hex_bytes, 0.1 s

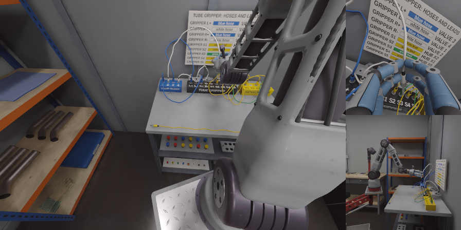R 262 260 651, 14 18 97, 89 -46 -5, 0, tips 19 -6 146, 18 9 145, -18 11 145, -18 -11 145. Camera 500, 0 74 68, 100 0 0

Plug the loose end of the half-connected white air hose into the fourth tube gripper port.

7CB7998657F58BA93AFF1800800800800800800800800800800800800
